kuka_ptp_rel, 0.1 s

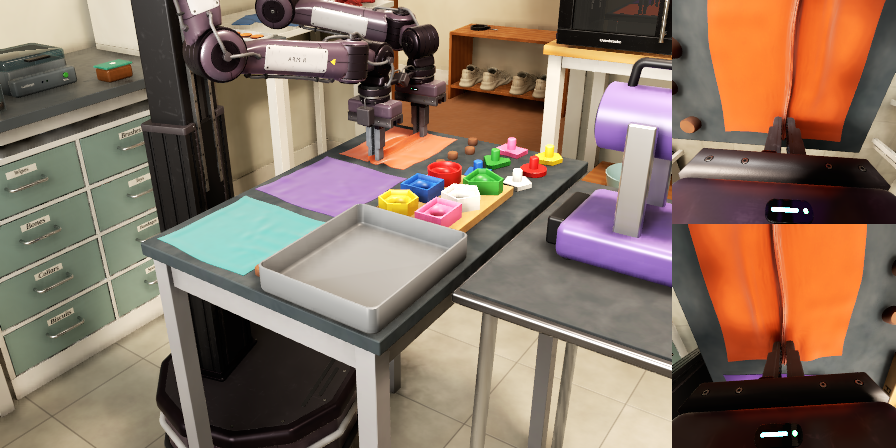R joints 6 -4 -55 76 -16 -82 -3, 296 109 14, 0 0 -100, 97 -26 0, 6. L joints -16 5 12 96 -44 -78 -72, 347 276 14, 0 0 -100, -96 26 0, 6. Torso joints 906. Base. Camera 794 -1237 570, -36 82 -45, 92 39 -5

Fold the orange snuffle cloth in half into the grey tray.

R: GRIP(8.3)
L: PTP_REL {A1 0.07, A2 0.16, A3 -0.26, A4 -0.19, A5 0.19, A6 0.15, A7 0.08}
L: GRIP(8.2)
